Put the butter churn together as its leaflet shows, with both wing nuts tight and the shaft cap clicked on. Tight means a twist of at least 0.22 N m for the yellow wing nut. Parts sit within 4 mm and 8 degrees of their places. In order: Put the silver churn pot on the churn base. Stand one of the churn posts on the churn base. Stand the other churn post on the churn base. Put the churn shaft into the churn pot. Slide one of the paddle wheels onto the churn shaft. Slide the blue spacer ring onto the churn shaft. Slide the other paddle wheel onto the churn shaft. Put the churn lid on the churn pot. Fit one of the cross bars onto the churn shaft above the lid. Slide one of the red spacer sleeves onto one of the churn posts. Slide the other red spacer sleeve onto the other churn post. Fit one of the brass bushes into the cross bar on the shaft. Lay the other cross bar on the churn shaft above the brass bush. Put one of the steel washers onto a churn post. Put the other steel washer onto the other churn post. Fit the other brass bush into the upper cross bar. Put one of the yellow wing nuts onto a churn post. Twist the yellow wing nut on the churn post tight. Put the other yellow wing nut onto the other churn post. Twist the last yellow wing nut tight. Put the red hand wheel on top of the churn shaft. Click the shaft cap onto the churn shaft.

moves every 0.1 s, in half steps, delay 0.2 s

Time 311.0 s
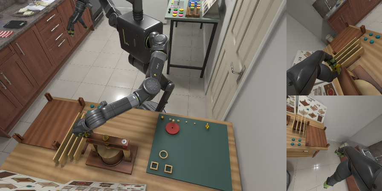C548 R382650542500600500426500433096t515488623i521606624m504606625r487607622l472604602e409617636 L419698369496600500594504467010t517466624i523440625m506442625r490457556l478458551e501659407

Li498508497
L500500500t499495499i499504499m500502500
Lt501500500i500499500m499500500
Lt501501500m500499500
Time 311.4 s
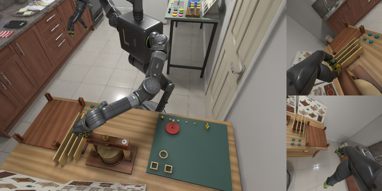C548 R382650542500600500426500433096t515488623i521606624m504606625r487607622l472604602e409617636 L419698370496600500594504467012t516467624i524440625m507441626r490457556l478458551e501659407

Lt501501500i500498500m500498500
Lt500502500i500498500m500497500
Lt500503500i500496500m500496500
Lt499509499i500492500m500489499r500502503l500501501
Lt499513500i500487500m500486500r500502506l501502505
